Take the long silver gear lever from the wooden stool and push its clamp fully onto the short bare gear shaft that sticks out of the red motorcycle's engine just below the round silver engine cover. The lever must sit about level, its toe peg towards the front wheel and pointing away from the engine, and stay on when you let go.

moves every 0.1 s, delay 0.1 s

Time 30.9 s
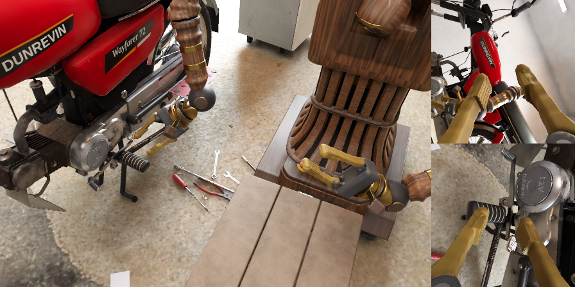C547 R448680422424564485439440552040e485573458 L548632368414450506550414496035e658617376

hold
hold
hold
hold
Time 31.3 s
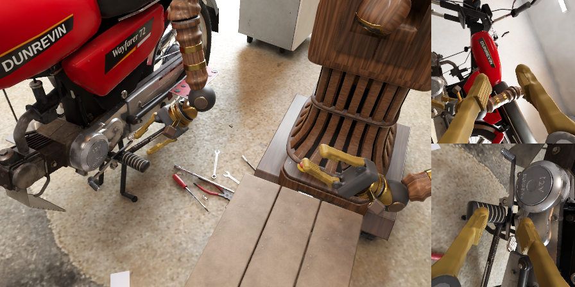C547 R448680422424564485439440552040e485573458 L548632368414450506550414496035e658617376

hold
hold
hold
hold
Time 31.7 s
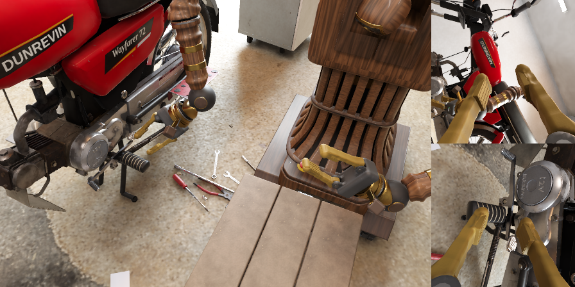C547 R448680422424564485439440552040e485573458 L548632368414450506550414496035e658617376

done
